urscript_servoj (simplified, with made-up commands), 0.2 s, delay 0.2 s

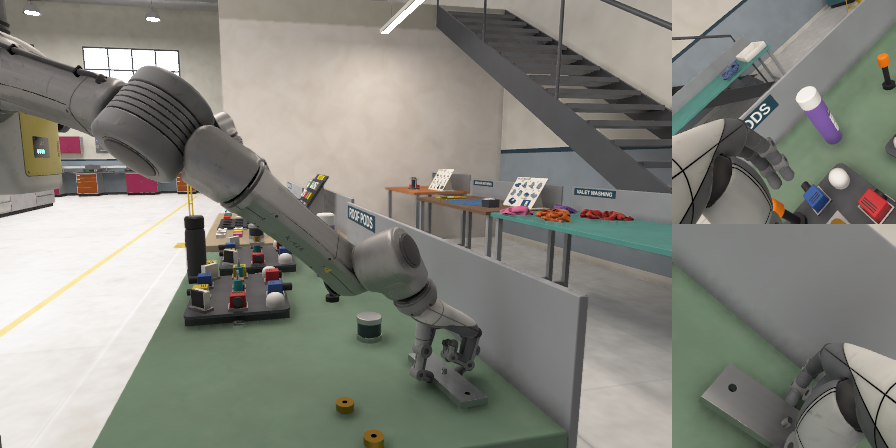R joints 60 53 -97 59 65 -17 48, 778 -459 6, 0 1 -100, 100 -1 0, 25, tips 15 21 122, 18 77 123, 7 48 68, -11 46 60. L joints 50 92 -62 124 66 -42 36, 587 390 258, 0 0 -100, -94 35 1, 45, tips 14 -20 134, 26 -81 136, 7 -82 136, -11 -43 71. Torso joints 765. Base. Camera 422 -1015 349, 30 94 -15, 95 -30 -1
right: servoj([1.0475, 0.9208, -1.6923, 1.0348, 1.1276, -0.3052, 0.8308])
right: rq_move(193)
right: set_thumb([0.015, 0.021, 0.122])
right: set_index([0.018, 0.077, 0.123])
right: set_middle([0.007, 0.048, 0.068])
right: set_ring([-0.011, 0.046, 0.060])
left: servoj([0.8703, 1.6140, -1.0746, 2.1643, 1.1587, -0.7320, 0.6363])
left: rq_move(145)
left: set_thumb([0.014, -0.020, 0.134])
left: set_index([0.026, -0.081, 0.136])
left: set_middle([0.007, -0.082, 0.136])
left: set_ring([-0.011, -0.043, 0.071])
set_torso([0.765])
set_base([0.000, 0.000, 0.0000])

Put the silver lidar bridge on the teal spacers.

right: servoj([1.0291, 1.0524, -1.5706, 1.3620, 0.8061, -0.5022, 1.1182])
right: rq_move(231)
right: set_thumb([0.016, 0.035, 0.119])
right: set_index([0.020, 0.063, 0.119])
right: set_ring([-0.011, 0.046, 0.061])
left: servoj([0.8696, 1.6155, -1.0744, 2.1655, 1.1582, -0.7309, 0.6367])
left: set_thumb([0.013, -0.020, 0.135])
left: set_index([0.026, -0.082, 0.136])
left: set_middle([0.008, -0.082, 0.135])
left: set_ring([-0.011, -0.044, 0.070])
set_base([0.000, 0.000, 0.0003])
